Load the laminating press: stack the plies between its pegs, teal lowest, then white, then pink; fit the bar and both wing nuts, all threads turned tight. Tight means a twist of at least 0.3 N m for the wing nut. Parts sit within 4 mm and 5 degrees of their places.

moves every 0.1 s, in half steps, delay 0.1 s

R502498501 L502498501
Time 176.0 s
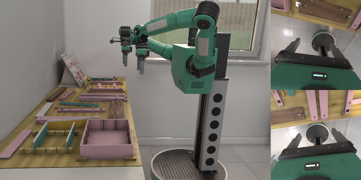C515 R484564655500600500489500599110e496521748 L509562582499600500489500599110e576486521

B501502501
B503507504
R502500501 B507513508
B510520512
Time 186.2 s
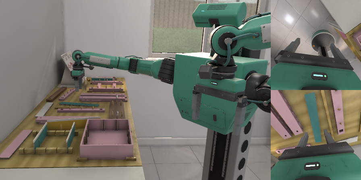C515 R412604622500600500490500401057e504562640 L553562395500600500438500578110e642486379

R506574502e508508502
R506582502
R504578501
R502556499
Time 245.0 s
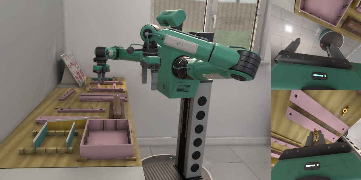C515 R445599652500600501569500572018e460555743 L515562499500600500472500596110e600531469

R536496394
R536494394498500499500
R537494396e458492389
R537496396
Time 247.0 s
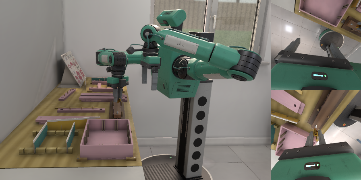C515 R480596548500600500569500572018e452550637 L515562499500600500472500596110e600531469

hold
hold
hold
R500498506
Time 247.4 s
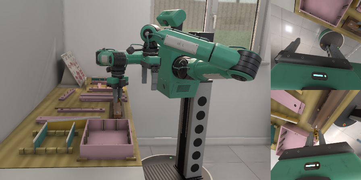C515 R480596548500600500569500572018e452550637 L515562499500600500472500596110e600531469

hold
hold
hold
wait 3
R503510503
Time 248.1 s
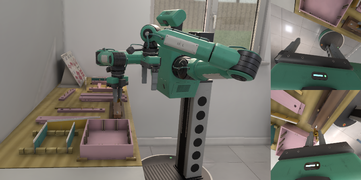C515 R480596549500600500569500572018e451550638 L515562499500600500472500596110e600531469

R503524503
R503542503
R503552503
R501544502
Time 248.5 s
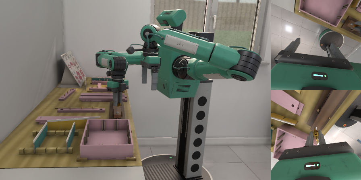C515 R480603549500600500569500572018e451553638 L515562499500600500472500596110e600531469

R502528501
R501516502
R501510502
R501508502
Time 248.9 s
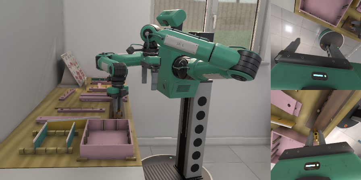C515 R480610549500600500569500572018e451557638 L515562499500600500472500596110e600531469

R501508502
hold
hold
R501506502501548498500
R501506502501594498500
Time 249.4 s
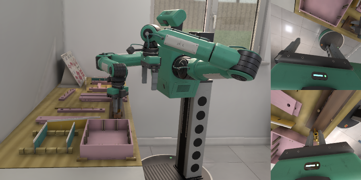C515 R480610548500600500572500569018e451558638 L515562499500600500472500596110e600531469

R501506502500610500500
R501504502500610500500
R501504502500610500500
R501504502500614500500
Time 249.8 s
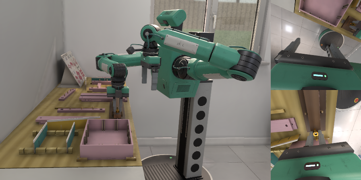C515 R480610548500600500600500496018e451558638 L515562499500600500472500596110e600531469

R503504503500614500500
R503504503500612500500e503518497
R503504503501612498500
R503504503501614498500
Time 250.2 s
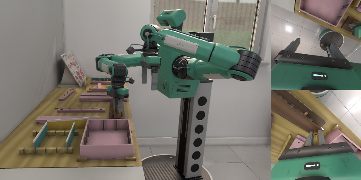C515 R480610548499600499572500431018e451560638 L515562499500600500472500596110e600531469

R503502503500614500500
R503502503500604500500
R503502503501566498500
hold
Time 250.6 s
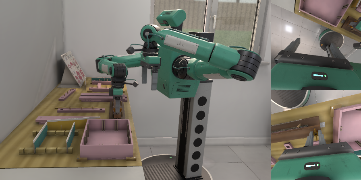C515 R480610549499600499493499400018e452562638 L515562499500600500472500596110e600531469

hold
R504502501500502500500
hold
hold
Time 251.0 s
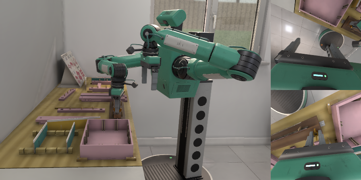C515 R480610549499600500488500401018e452562638 L515562499500600500472500596110e600531469

R501498502
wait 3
R501498502500500500515
hold
hold
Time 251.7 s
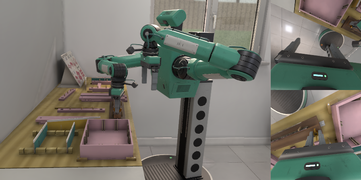C515 R480610549500600500488500401033e452562638 L515562499500600500472500596110e600531469

hold
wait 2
R503482503
R503466511500496500500
R498466543500484500500
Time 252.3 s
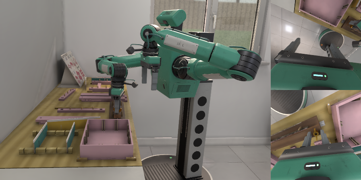C515 R481608549500600500488500401033e451560638 L515562499500600500472500596110e600531469

R492474577500470500500
R489484595500464500500
R489492599500462500500
R491498600501460498500
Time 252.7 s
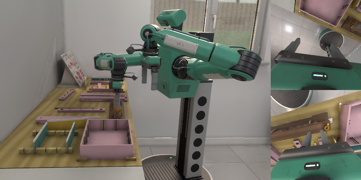C515 R478603565499600499510499400033e445559655 L515562499500600500472500596110e600531469

R491500600501460498500
R489500601502460501500
R489500599502460501500
R491498600500460500500
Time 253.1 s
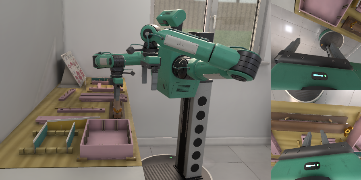C515 R476603586500600500539500408033e441560675 L515562499500600500472500596110e600531469

R491498600500462500500
R489498601502462501500
R489500599502460499500
R490500597501462498500
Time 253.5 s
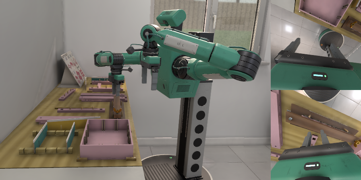C515 R473603607500600500564500423033e441560697 L515562499500600500472500596110e600531469

R491500600500462500500
R491498600500462500500
R489498599502460501500
R490500597502460501500
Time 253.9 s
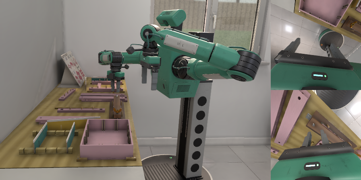C515 R471603626500600499581499442033e446561716 L515562499500600500472500596110e600531469

R490500597500462500500
R490498597500462500500
R489498599502462501500
R489500599502460501500e579484601
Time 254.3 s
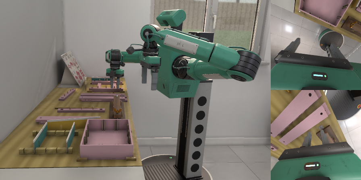C515 R468603647500600499595500468033e457560740 L515562499500600500472500596110e600531469

R489500599501460498500
R492498598501462498500
R490498597500462500500
R490502595502462501500
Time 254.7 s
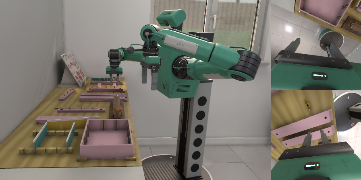C515 R465603671501600500600499501033e483556765 L515562499500600500472500596110e600531469

R491506587502464501500
R493510565500472500500
R496512543500482500500
R498508520
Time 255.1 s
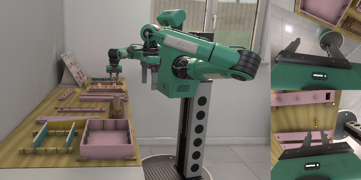C515 R463605688500600500597500524033e499554775 L515562499500600500472500596110e600531469

R500502506
hold
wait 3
R502500499
hold
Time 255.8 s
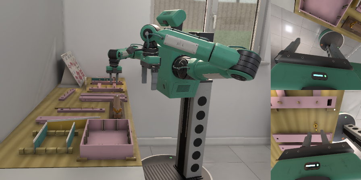C515 R463606689500600500597500526033e499554775 L515562499500600500472500596110e600531469

hold
hold
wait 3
R502510501500498500500
R502524501
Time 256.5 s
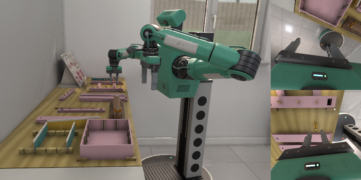C515 R463607689500600500597500526033e499554775 L515562499500600500472500596110e600531469

R500544500
R500562500499500502500
R500570500
R501564502
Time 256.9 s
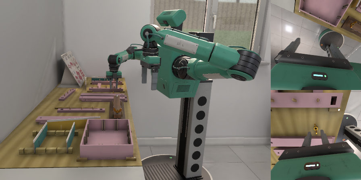C515 R463618689500600500596500527033e499556775 L515562499500600500472500596110e600531469

R502548501
R502528501
R502512501
hold
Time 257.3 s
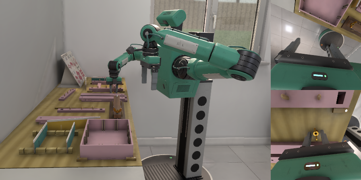C515 R463627689500600500596500527033e498558774 L515562499500600500472500596110e600531469

hold
R502500501
hold
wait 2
R500498500500500500480 L502498501500500500460
